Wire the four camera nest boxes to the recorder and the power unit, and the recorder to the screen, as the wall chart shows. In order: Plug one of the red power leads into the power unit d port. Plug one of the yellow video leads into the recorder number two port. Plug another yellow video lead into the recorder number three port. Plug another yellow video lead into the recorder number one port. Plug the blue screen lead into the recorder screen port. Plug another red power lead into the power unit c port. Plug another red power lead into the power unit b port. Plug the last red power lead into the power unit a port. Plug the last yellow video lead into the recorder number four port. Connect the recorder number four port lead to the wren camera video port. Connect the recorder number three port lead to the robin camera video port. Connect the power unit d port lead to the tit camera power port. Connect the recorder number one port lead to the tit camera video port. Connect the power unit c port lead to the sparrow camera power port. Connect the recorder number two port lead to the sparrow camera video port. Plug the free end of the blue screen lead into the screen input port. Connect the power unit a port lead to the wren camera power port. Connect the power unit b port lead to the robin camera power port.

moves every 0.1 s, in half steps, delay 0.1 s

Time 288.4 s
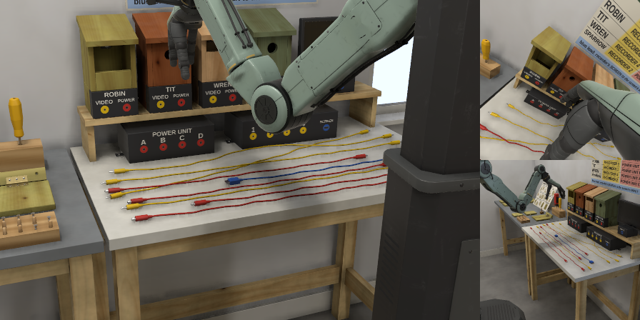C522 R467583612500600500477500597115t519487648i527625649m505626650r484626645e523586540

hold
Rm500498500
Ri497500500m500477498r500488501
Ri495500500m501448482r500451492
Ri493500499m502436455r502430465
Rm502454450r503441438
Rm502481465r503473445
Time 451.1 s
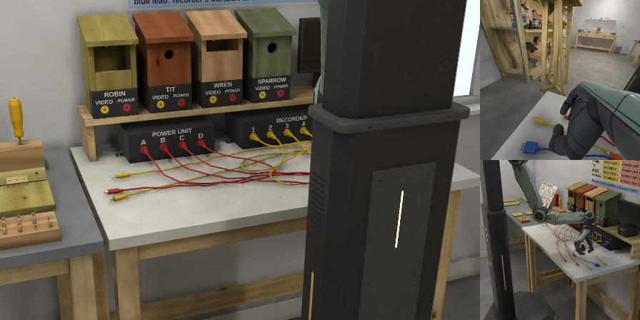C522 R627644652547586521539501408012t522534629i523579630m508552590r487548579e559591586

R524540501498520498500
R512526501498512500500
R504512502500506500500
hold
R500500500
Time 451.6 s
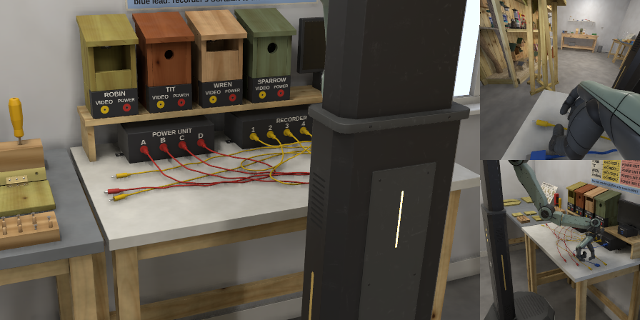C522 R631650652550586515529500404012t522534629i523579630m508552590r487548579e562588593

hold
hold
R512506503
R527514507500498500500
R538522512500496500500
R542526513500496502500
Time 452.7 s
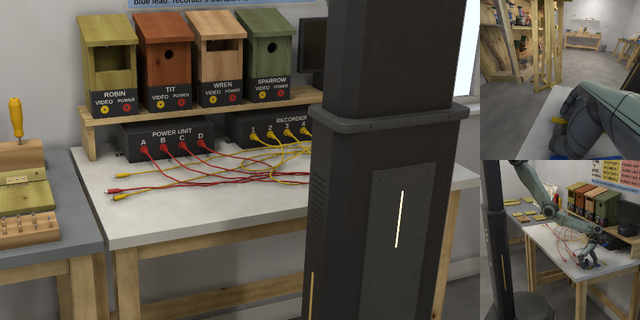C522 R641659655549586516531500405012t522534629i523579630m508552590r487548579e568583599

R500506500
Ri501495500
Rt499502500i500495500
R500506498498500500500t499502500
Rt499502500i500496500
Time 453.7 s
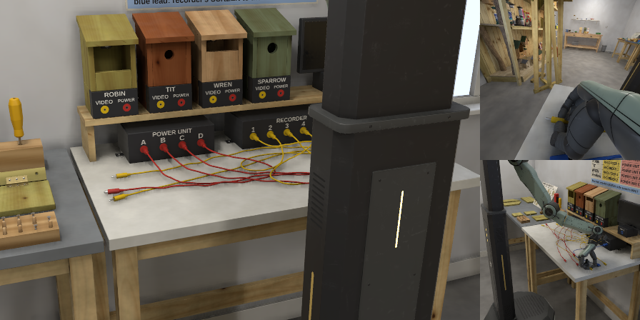C522 R641660655549586516531500405000t523541629i524568631m508552590r487548579e568583600

R500492498500498500500t500507497i501492496m500500496r500500497
R496474496500494500500t500508497i501491496r500500496
R489460495500490500500t500505498i501495498m500500496
R483454494500484500500i501496498m500500496r500500497
R479454490500480500500t501506497i501495497m500500496r500500497
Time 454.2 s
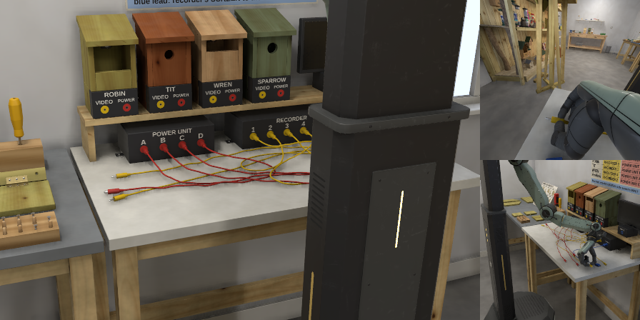C522 R639652654547586520539500408000t522541629i525566631m508552584r487548575e565588592

R481464492500480498500t501507497i501494497m500500496r500500497
R485474496500484498500t501508496i501493496m500500496r500501497
R490484497500490498500m500500496r500501497
R494492499500494500500t500504498i501496498m500500497r500501497
R498498498500498500500m500501497r500501497
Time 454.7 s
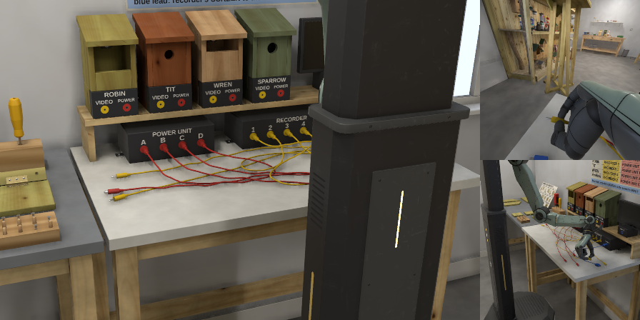C522 R635645653544586526551500414000t523541628i525566630m508553578r487549570e560592583

hold
Rm500501499r500502499
hold
hold
R492480501500498500500
R480460500500494500500
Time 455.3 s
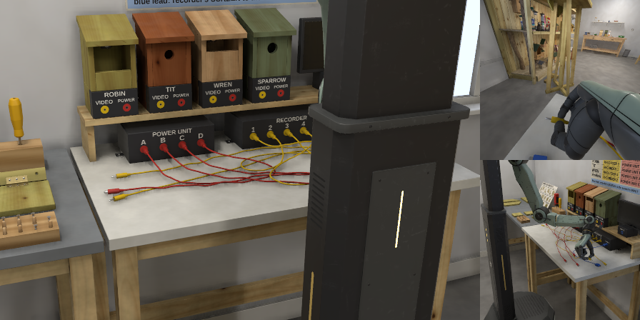C522 R635645653544586526551500414000t522541628i525566631m508554576r487552568e560592583

R456448501498488498500
R430444500498482498500
R415450500498478498500t501506497i501494497
R409460500498476498500t501507497r500500499
R405468501498476498500t501508497i501493496
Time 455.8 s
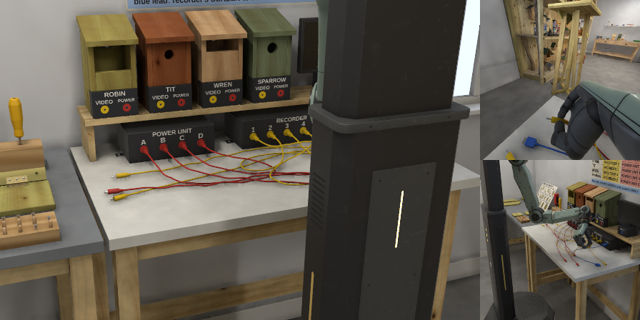C522 R615630654540586532565498424000t522541628i525566630m508554576r487552568e552596573

R403474501498474496500t501509496i502492495
R403478501498474496500
R403480501498474498500t501510496i502490495
R402484503498472498500
R402490503498472498500
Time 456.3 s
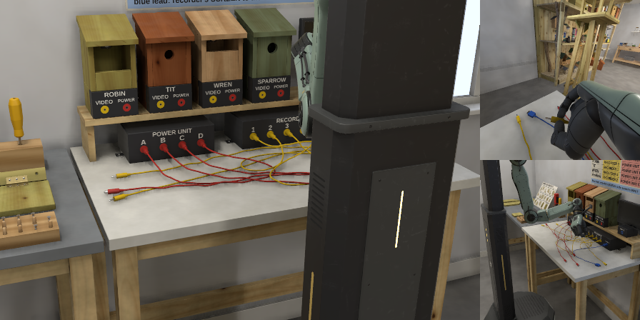C522 R588623654534585539582494443000t523542629i526566631m508554576r487552567e546598563

R401494501498474498500
R400496501498474498500
R400496501498472498500
R400498501498472498500
R402500503498472498500
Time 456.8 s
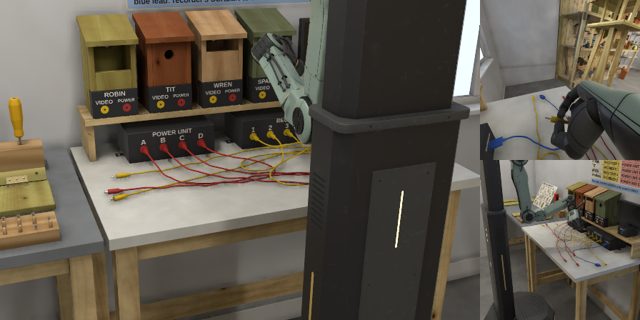C522 R560622655526585545593490465000t523542629i526566631m508554576r487552567e544599558

R402500503500472498500
R400500501500472498500
R400498501500474498500
R400496501500474498500
R400496503498472498500
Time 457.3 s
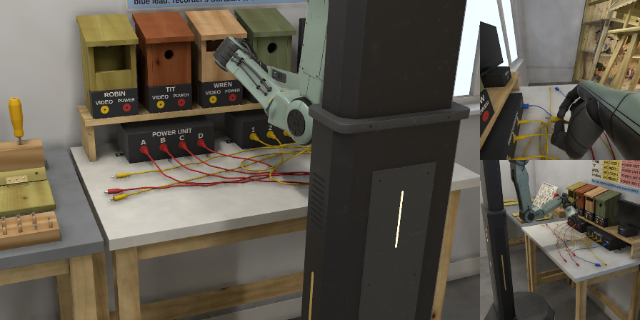C522 R532621656517585550598487489000t523542629i526566631m508554576r487552567e540598558

R400494503498472498500
R400492503500472498500
R400494507500472498500
R401498513500474500500
R406506527500476500500
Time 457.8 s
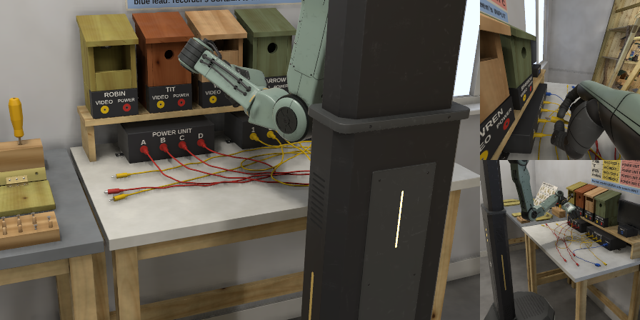C522 R505620658507585553598484514000t523542629i526566631m508554576r487552567e533597562

R414514540500480498500
R434518544500486500500
R458518539500492502500
R479512529
R492506515
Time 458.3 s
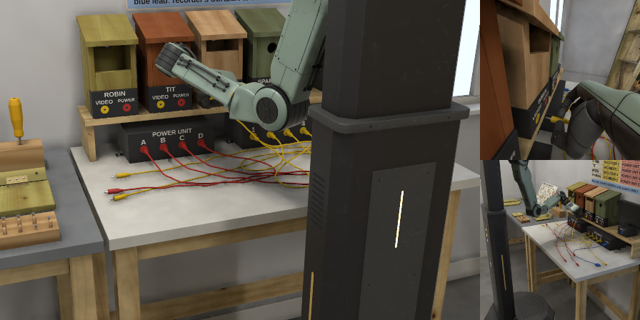C522 R489624668502585553596483524000t523542629i526566631m508554576r487552567e524594570

R497502506500498500500t501509496i500492495
Rt501506498i499494497m500500499
Rt501504498i500495497
hold
Rt501505498
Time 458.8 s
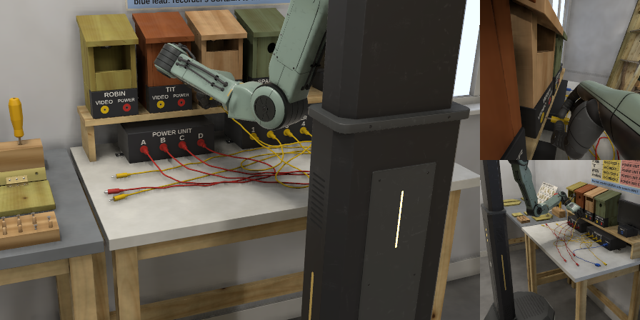C522 R489624669502585553595483525000t523541629i525566631m508554575r487552567e523594570

Rm500500501
hold
R500500502500496500500
R499500506498494500500
R499500506498496500500
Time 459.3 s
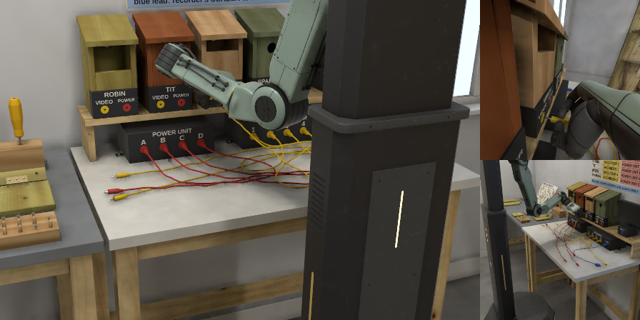C522 R489624670500585553595483527000t523541629i525566631m508554576r487552567e524594570

R499498506
R498500504
R496500504
R496498504
R498498504
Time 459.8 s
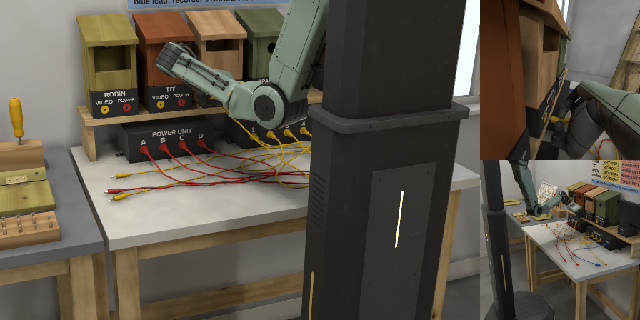C522 R488624671500585553595483528000t523541629i525566631m508554576r487552567e523594571

hold
R498498502
hold
Rt501506497
Rt501507497i501494497
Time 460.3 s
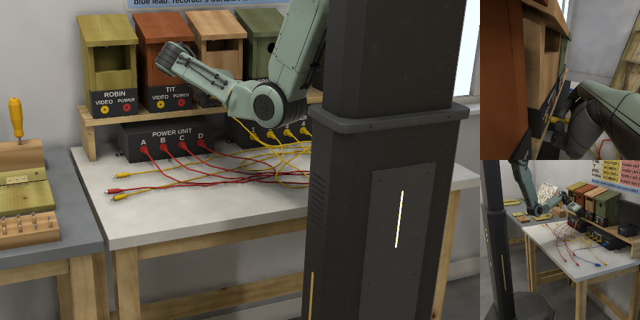C522 R488624671500585553595483528000t523541629i525566631m508554576r487552567e523594571

Ri501493496
Ri501494497
Rt501505498i501496498
Rt501506497i501495497r500500501
R498498502t501509496i501492495
R498498504t502510495i502491495
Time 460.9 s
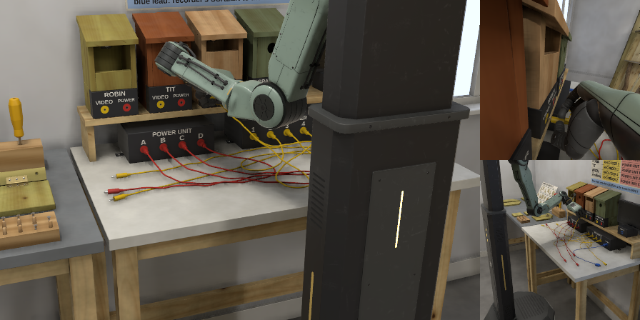C522 R488624671500585553595483528000t522541629i525566631m508554576r487552567e523594571

R497498510t502511495i502490494
R494500515t502513494i502488493
R492500517t503515493i502486492r500500499
R494500517t504517491i504484490
Rt505518490i504482488
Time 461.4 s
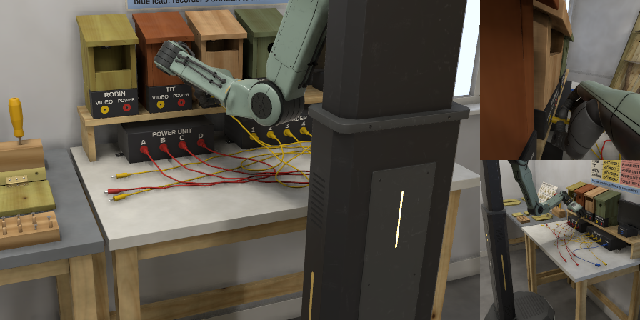C522 R487623673500585553595483528000t520542628i525566631m508554576r487552568e521593573

R499500506t504515493i502485491
R502500500t501505498i501495497
R503500494t500499500i500501500
R505502489
R506504485t500499500i500501500
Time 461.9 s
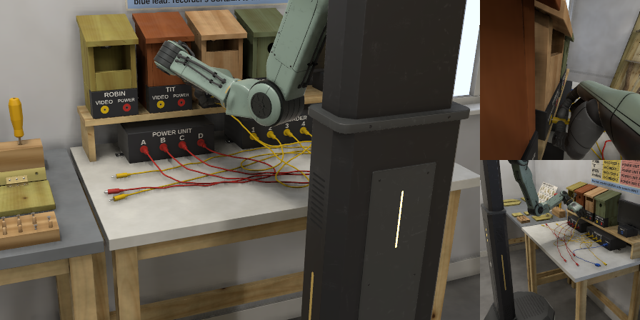C522 R487623673500585553595483528000t521541629i525567631m508554576r487552567e522593572

R506504481t500499500i500501500
R506506479t502504499i500497498m500499513r500497512
Rt503509497i501492496m500499510r500497510
Rt502512495i501489494m500500503r500499503
Rt501509496i501491495m500500496
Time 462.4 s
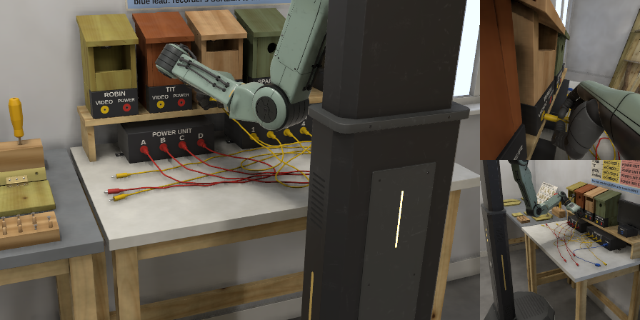C522 R488624669500585553595483528000t522543628i525566631m508553586r487549577e524594569

R498500502t502509496
R498500504t502509496m500500496r500501497
R497500506t502511495i502490495r500501497
R493498513t503513493i503488493m500500496r500501497
R492498517t503515492i503486492m500501497r500501497
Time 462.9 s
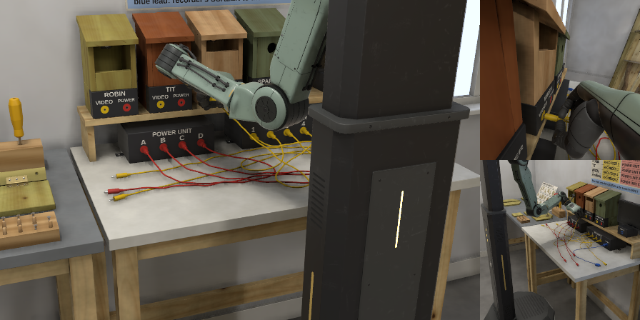C522 R488625669500585552595483528000t521544628i525565630m508553579r487550570e523594570

R490498519t504517491i503484490
R488498521500498500500t505518490i504482489m500501498
R490498517t505519489
hold
R491498509r499501499
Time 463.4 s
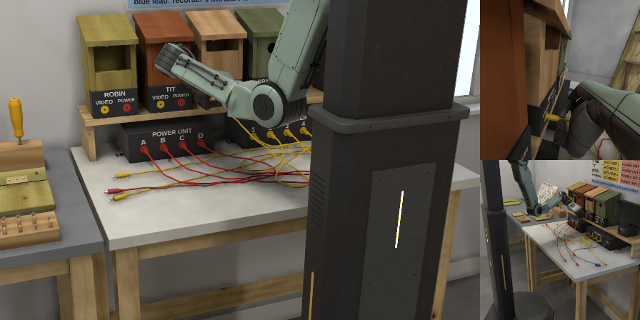C522 R488625671500585552594483528000t520546628i525565630m508554576r487551568e522593571

R494498505
hold
hold
hold
R496498502t505516491i504484490m500500501r501499501
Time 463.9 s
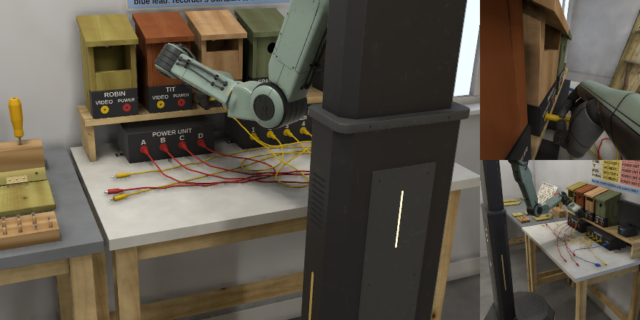C522 R488625671500585552594483528000t520546628i525565630m508554575r486552567e523594571

R496498500t503505497i501495496m500499506r501498505
Rt502494500i499509499m500499507r501497509
R498496500t502488502i498514500m499499511r500500508
R500490496500496500500t502487503i498514501r500499507
R505484487500490500500t500493500i499507501m500500506
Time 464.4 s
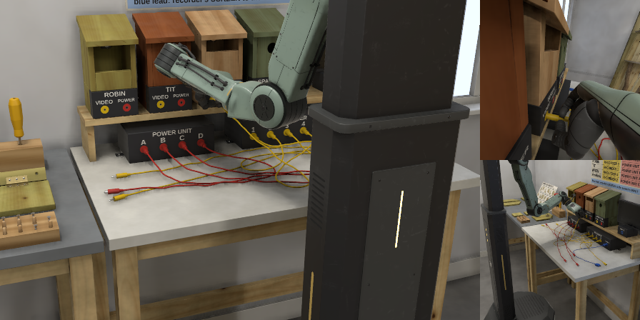C522 R487624670500585552594483529007t522538629i524575630m508552586r487550576e523594570

R507476473500482502500r500499503
R507472457498476504500t500501499i500499500
R501476441498472504500
R490484431500468502500
R475500424500464502500
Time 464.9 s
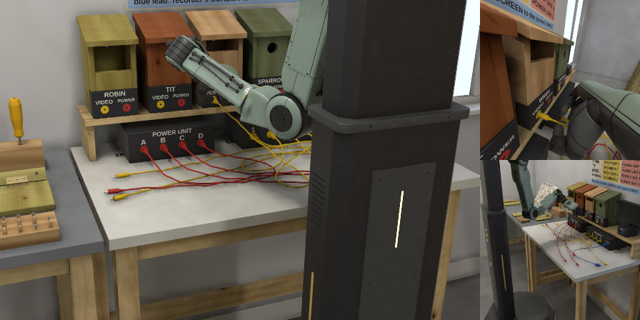C522 R487618659487585550587485548012t522534629i523579630m508552589r487549580e536598558

R463514422498464504500
R458518430496464504500
R459516442496464502500
R458514450496464502500
R459510458496464504500
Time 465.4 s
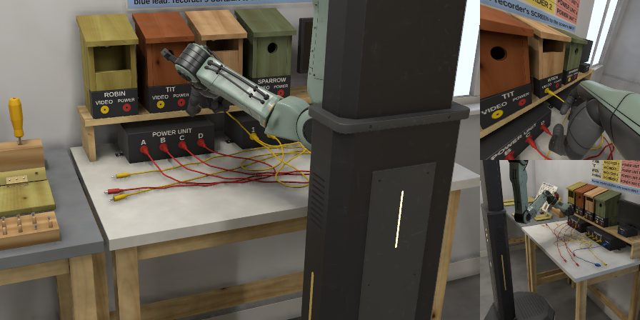C522 R477620641471586542568488572012t522534629i523579630m508552589r487549580e547599549

R460506462496464504500
R462506466496464504500
R460506470496464504500
R459508472496464502500
R453512473496462502500
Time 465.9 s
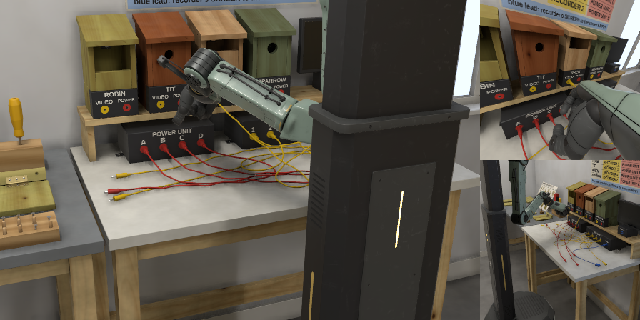C522 R464623629455586525537492593012t522534629i523579630m508552589r487549580e555599544

R451518475496462502500
R445526478494464503500
R439534481494464503500
R434548485496464500500
R430562490496464500500
